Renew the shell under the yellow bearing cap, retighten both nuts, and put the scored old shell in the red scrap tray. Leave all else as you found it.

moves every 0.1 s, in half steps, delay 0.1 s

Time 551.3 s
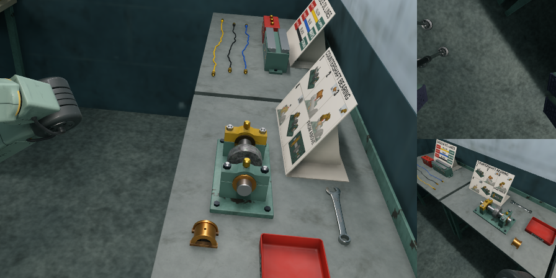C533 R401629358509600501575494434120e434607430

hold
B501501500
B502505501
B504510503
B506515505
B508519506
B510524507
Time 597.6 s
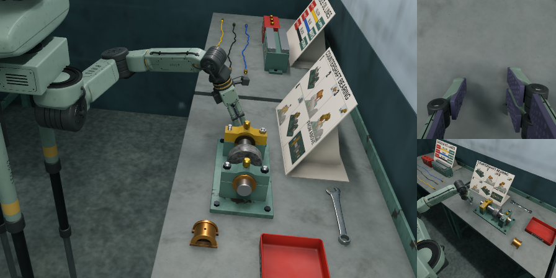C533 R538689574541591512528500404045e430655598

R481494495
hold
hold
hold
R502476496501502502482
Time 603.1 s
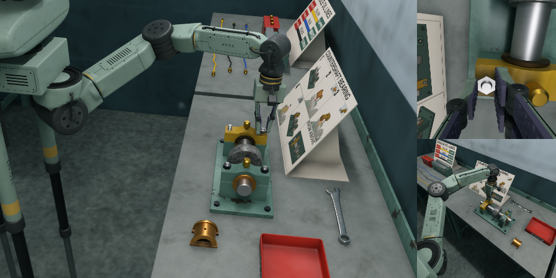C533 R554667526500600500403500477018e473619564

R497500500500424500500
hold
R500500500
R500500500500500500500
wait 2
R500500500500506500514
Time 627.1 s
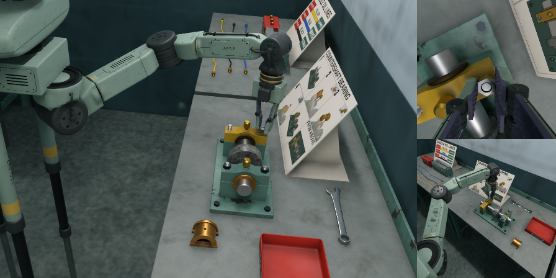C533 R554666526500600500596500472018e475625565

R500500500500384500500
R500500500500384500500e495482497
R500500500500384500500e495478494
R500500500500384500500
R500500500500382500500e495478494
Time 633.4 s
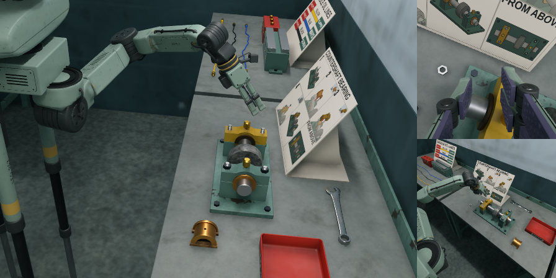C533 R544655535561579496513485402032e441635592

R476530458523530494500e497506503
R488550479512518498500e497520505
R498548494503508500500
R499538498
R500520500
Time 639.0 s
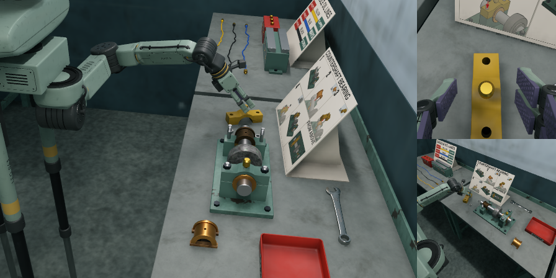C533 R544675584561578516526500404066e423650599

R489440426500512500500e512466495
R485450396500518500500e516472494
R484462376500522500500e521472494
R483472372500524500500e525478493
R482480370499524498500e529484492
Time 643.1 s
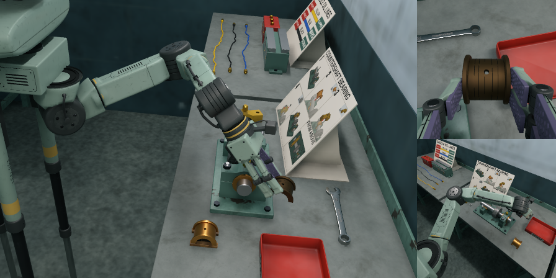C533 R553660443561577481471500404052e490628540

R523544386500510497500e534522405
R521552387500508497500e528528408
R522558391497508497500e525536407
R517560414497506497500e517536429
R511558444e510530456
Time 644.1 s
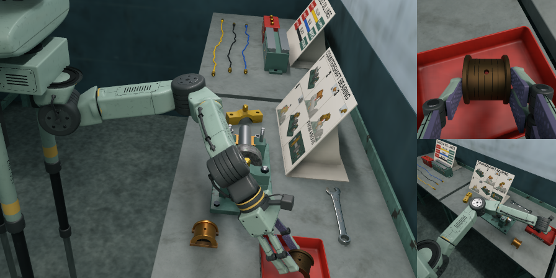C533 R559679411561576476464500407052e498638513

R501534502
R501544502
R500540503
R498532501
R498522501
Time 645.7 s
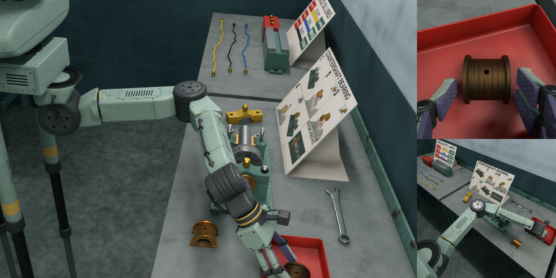C533 R559690412561576476464500407066e499643514

R498442501
R495438504e494464499
R473442514501496502500e492460512
R448446527501492502500e490462526
R421458542501488502500e488462539
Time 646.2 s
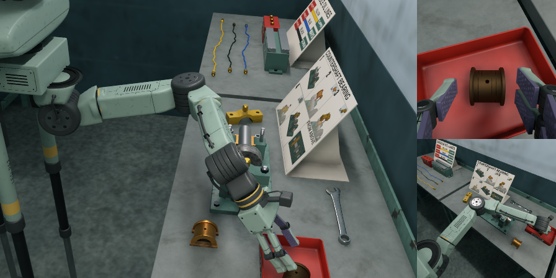C533 R555675414561576477465500406066e497634516

R404470550501486504500e486462543
R397482554501482504500e485464538
R395490555501480504500
R395498558503480503500
R395504558503480503500
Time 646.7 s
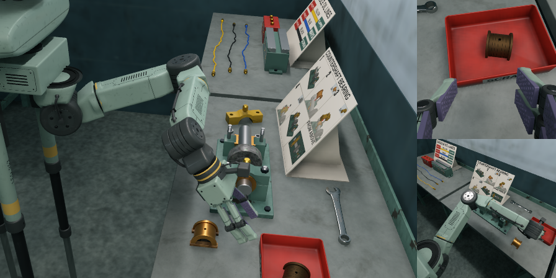C533 R530669427562577486479499402066e494626526

R399514554503482503500e491484518
R406524549503484503500e493486514
R430532537501488502500
R459534523
R482524510
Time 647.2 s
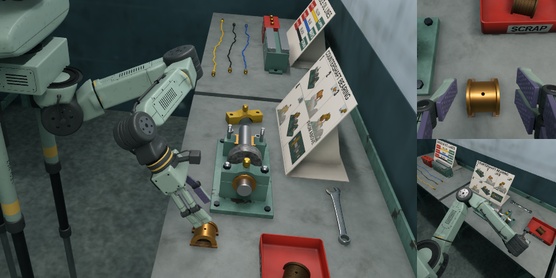C533 R508674438563577494491499400066e492625530

R493510504501498502500
hold
hold
R503518497
R505538496
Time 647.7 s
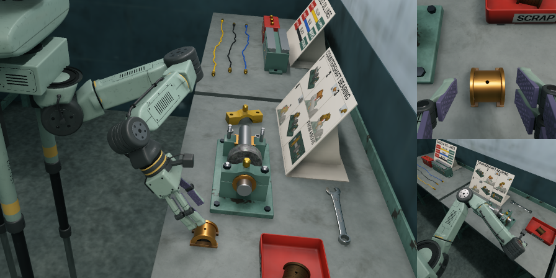C533 R507676439563578495492500400066e493625529

R503550497500498500500
R502548499
R500540500
R500532500
R500516500
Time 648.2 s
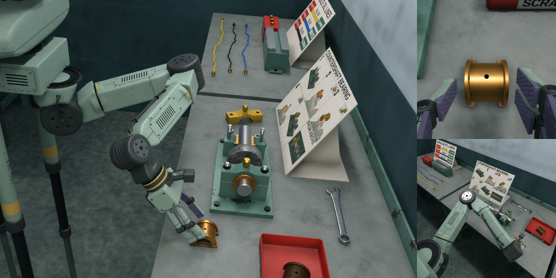C533 R508688439563578496493500400066e495631527

hold
R500500500
hold
R500500500500500500460
R500500500500500500460
R500500500500500500460
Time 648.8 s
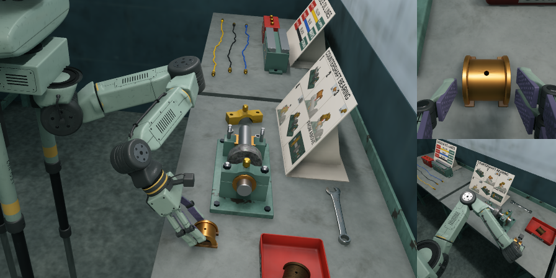C533 R508689439563578496493500400061e495631527

R500500500500500500460
R500500500500500500460
R500500500500500500490
R500496500500500500490
R500472500500500500490e494480505
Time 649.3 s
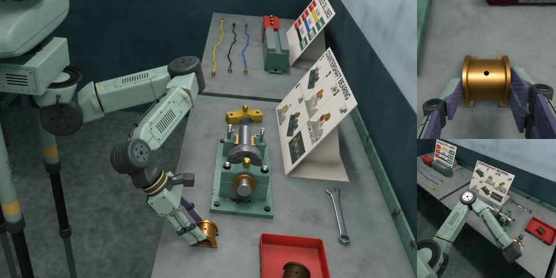C533 R507689439562578496493500400052e495631527

R503442503
R504408515500500500500
R508392529
R516390551
R523402569
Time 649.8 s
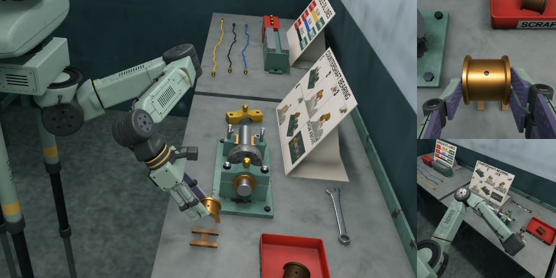C533 R509667444562578495493500400052e490623536

R530418587e457484592
R534432601
R536452610
R537466615
R540476618e441536598
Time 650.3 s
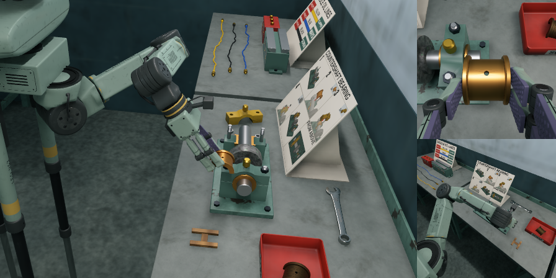C533 R518651471562578495493500400052e477625561

R538484616e437538590
R538494616e435542582
R539502620
R539510620
R538516619
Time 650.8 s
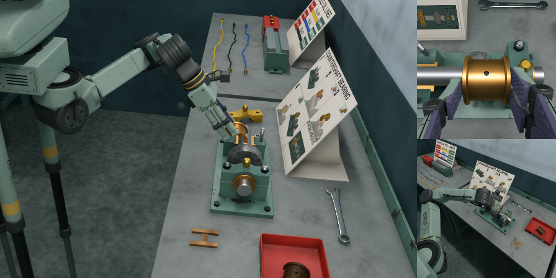C533 R528651501562578495493500400052e461638582

R538524616e435554550
R537532612e437554544
R527540587e452548529
R517548559e464546522
R508550529
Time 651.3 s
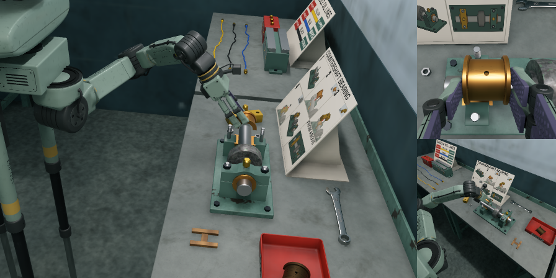C533 R536660526562578495493500400052e447652592

R502544509
R499528498
R499508498
hold
hold
R500514500
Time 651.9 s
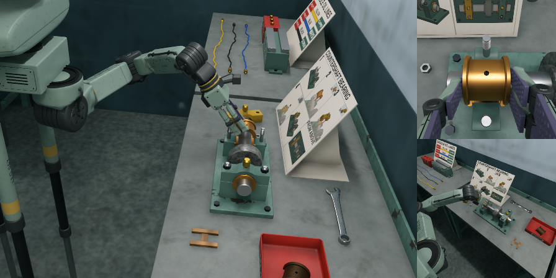C533 R536666527562578496493500400052e445656593

R500528500
R500532500
R500524500
R499512498
hold
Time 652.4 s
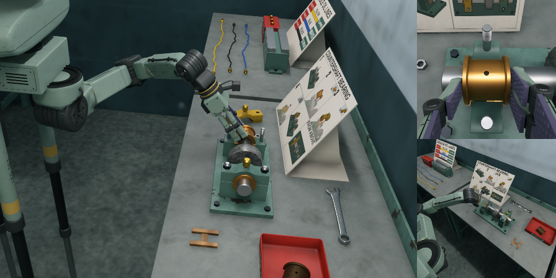C533 R536673527562578496493500400052e444660593

hold
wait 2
R500500500500500500514
R500500500500500500510
hold
hold
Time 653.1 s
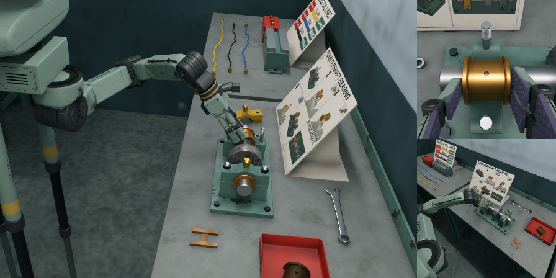C533 R536673527562578496493500400059e444660593

hold
hold
R500486500
R500462500
R501444507
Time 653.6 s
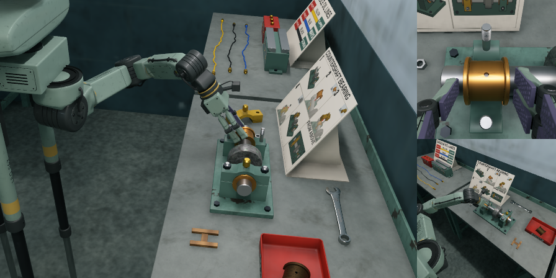C533 R536669527562578496493500400062e445658593

R501440517500498500500
R506450545500492500500e488468505
R512464584500488500500e467482514
R517482615502482499500e456500518
R518496630500478497500e454514517
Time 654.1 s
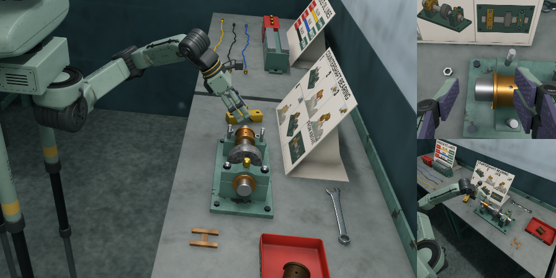C533 R538658542563578501501500400062e440653595

R518510630500476497500e456518516
R518518630502474496500
R517526625502476496500
R517536625501478494500
R514544602501482494500e467530507
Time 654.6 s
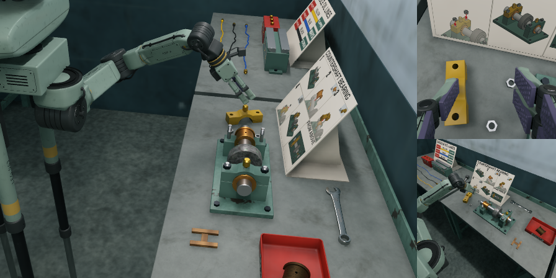C533 R543663575563576514522500402062e430659598

R509548568502488496500
R505536535502494499500
R502518512
R500506503
hold
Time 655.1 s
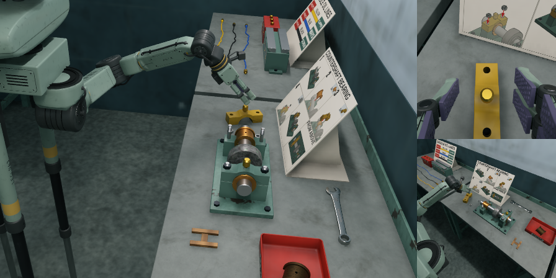C533 R544670585564575518527500404062e427663598

hold
hold
R502518499500500500471
R502534499
R502546499
R500546500
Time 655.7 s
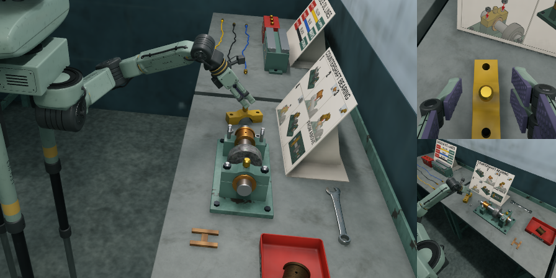C533 R544676585563575518527500404047e426667598

R499538498
R499528498
R500516500
hold
hold
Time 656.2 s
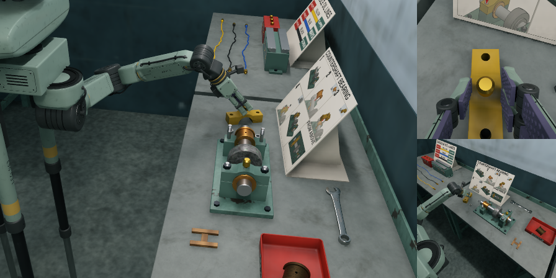C533 R544682585564575518527500404033e425671597

R500502500500498500467
hold
hold
hold
hold
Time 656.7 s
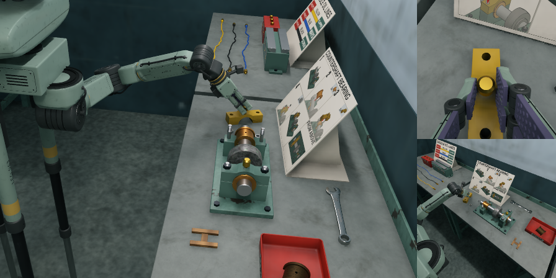C533 R544682585564575518528500404019e425671597

hold
R502490499
R502472499500502500500
R501448486502504499500
R496428467502506499500
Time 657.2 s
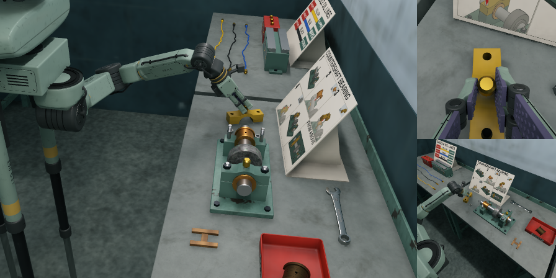C533 R544678584563576517527500404019e426668598

R491420442502510499500
R490424428500512500500e520454499
R491430417499514498500e526458497
R492434411500518497500e526460494
R492440408502518499500e532466495
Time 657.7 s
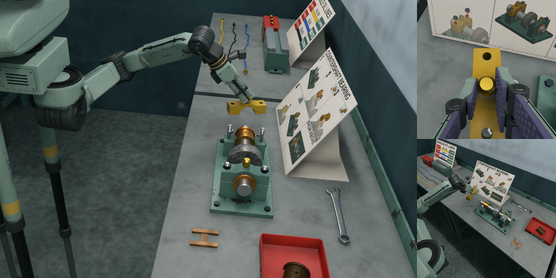C533 R542661565564576510515500401019e433658597

R492440408500518497500e535464489
R492448405499518498500e538466487
R492450408500518497500e535466486
R492456405500516497500e540466483
R491462404500514497500e540472483
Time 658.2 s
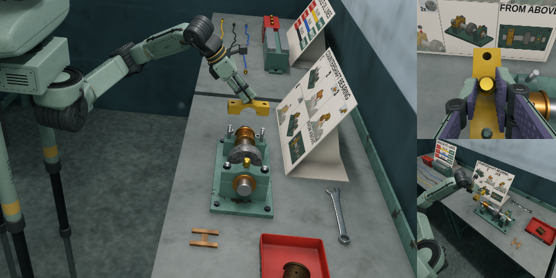C533 R541649541565576500500500400019e443648594

R491476417500512497500e533476483
R492494437499508498500e524490488
R494510461499504498500e513504494
R498520481e501512502
R499520496
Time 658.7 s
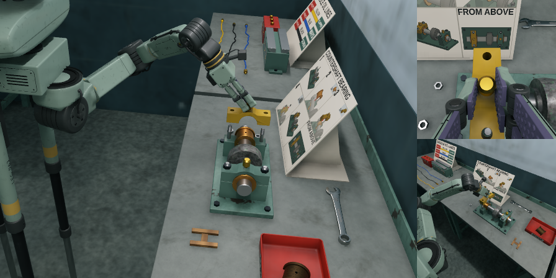C533 R540649527566575496494500400019e449646591

R498508501
hold
hold
hold
R496502501503502500500
R496510501504502502500
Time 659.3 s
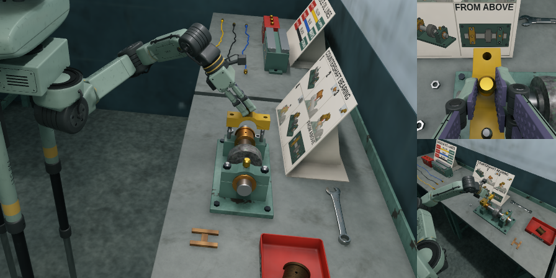C533 R539651527565576496493501400019e448647591

R497514500
R497512500
R497506500
hold
hold
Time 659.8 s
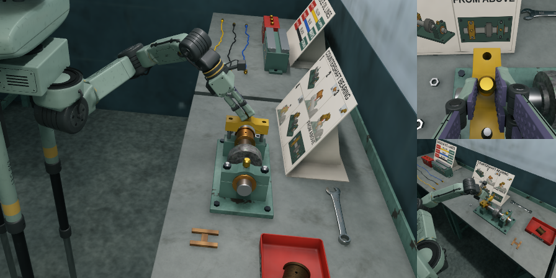C533 R539655527564576497493502400019e448649591

hold
hold
hold
R497492500
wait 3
R497508500
R497522500
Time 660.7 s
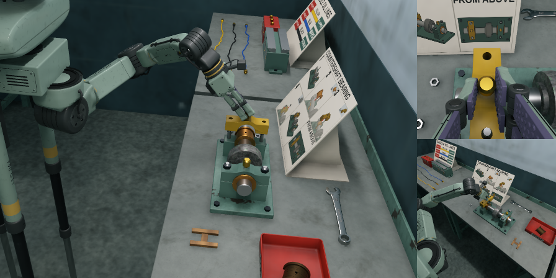C533 R539655527565576497493502400019e448649591

R497530500
R497528500
R497524500
R497520500
R497510500
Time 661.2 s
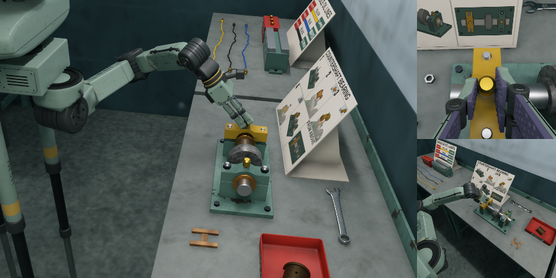C533 R539663527565576497493502400019e447655592

R497500500
hold
hold
R500498500500500500514
R500498500500500500511
hold
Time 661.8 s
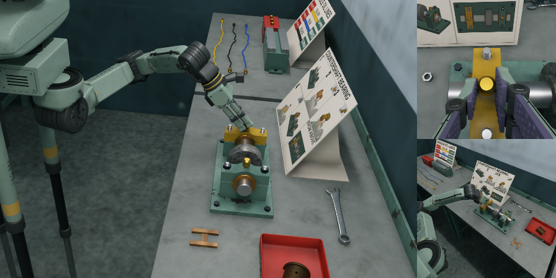C533 R539664527565576497493502400023e447655592

hold
R500490500
R499464498e504472499
R502446506496494501500e505460496
R508444516488486502500e508466494
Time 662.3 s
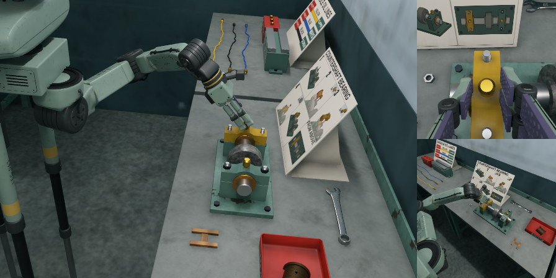C533 R539659527565576496493501400030e448650592

R523466538475470507500
R539496564460450515500
R546528578452432524500
R546548578450420533500
R540558571455412542500e541496477
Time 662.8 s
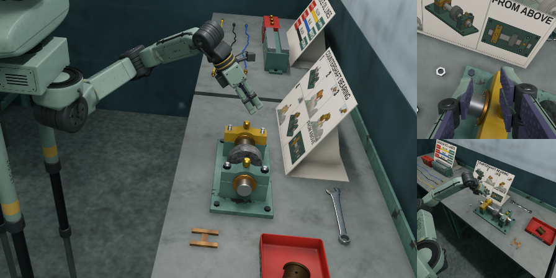C533 R547657540555583497535474410030e452651589

R536568566460408549500e550488469
R530574556472410551500e556476462
R524586548482412556500e562458452
R518582537489424550500e554454453
R510568525496444537500e539478463
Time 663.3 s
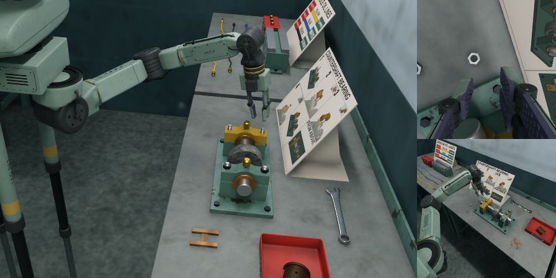C533 R555676556513599499595487473030e466644579

R503546513501468520500
hold
hold
hold
R500500500
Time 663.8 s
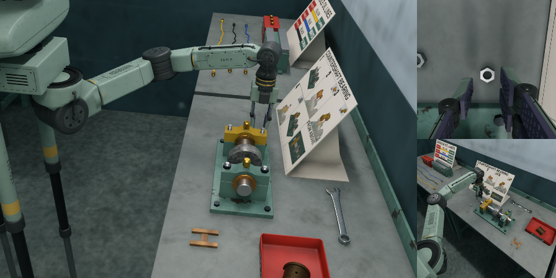C533 R556684558500600500600500493030e470644576

hold
hold
R502502499
hold
hold
hold
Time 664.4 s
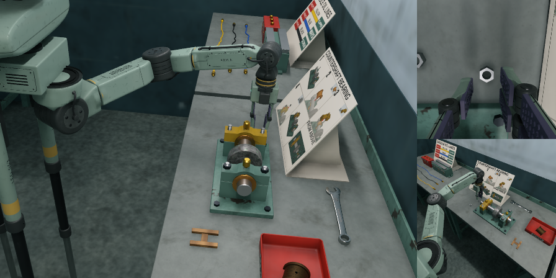C533 R556684558501600500600499493030e470644576

R501522502
R501542502
R501548502
R500536500
R500520500
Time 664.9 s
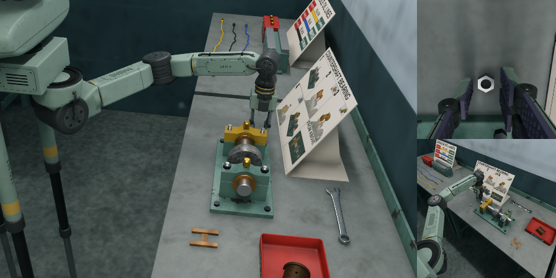C533 R556693558500600500600500493030e470649577

hold
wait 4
R500498500
hold
hold
hold
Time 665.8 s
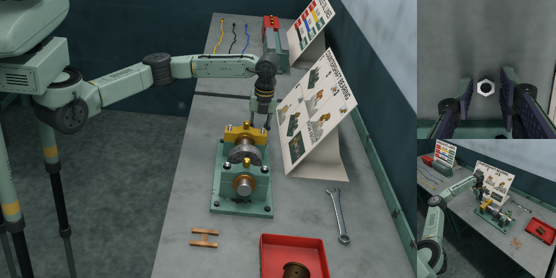C533 R556693558501600500600499493030e469650577

R500500500500500500470
hold
hold
hold
hold
hold
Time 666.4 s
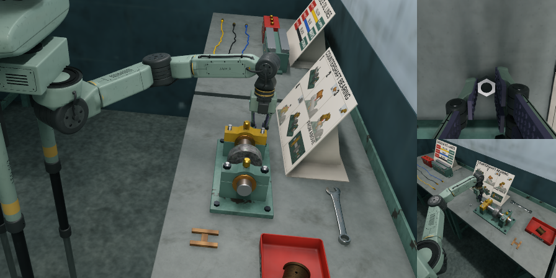C533 R556693558501600500600499493018e469650577

R499490498500496500500
R499472496500486500500
R500456490500464500500e506470492
R498448481500432503500e508466488
R498450476500408503500e503454487
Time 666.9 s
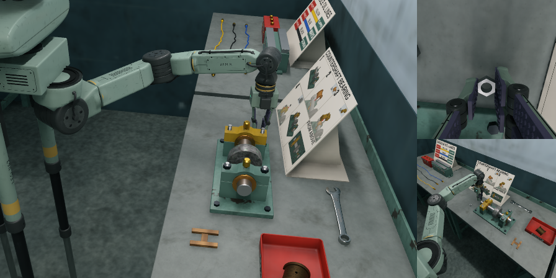C533 R556686556500600500598500519018e470645576

R498452473500396500500e501450489
R498458473500394500500e501458489
R497460471500392500500e505472488
R498466473500392500500e505476488
R498468473500390500500e501476489
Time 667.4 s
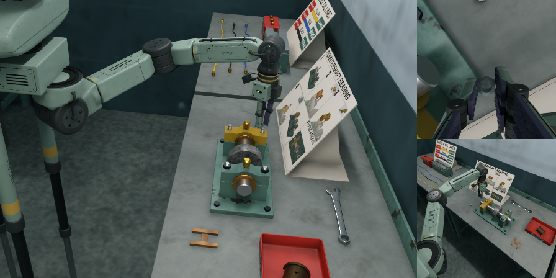C533 R556675549500600500543500590018e471635573

R498468476500390500500e503474487
R498468476498394501500e504476486
R498468476500392500500e504476486
R498470473500392500500e504476486
R498470473500390500500e501474486
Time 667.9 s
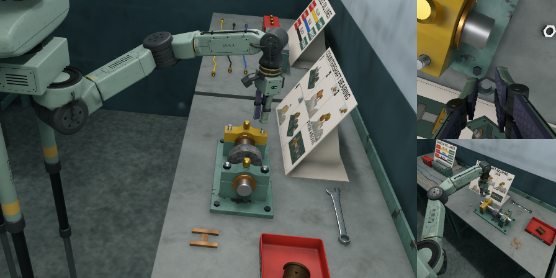C533 R555667542500600501449500586018e472629569

R498472473500394500500e504476483
R497472471500390500500e502474483
R497472468500392500500e502474483
R498470466500390500500e502470480
R497472461500392500500e508480481
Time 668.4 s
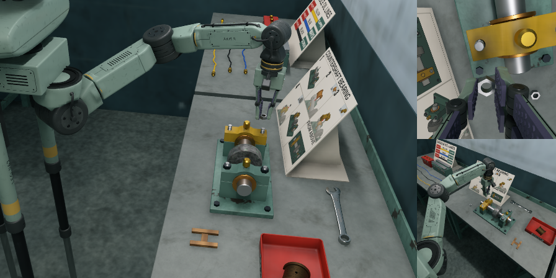C533 R555659535500600500400500508018e473622565

R496482457500396500500e507488484
R497500458500404500500e505492488
R499518467499422498500e503498495
R499532483499444498500e503506503
R499532493500466500500e498508507
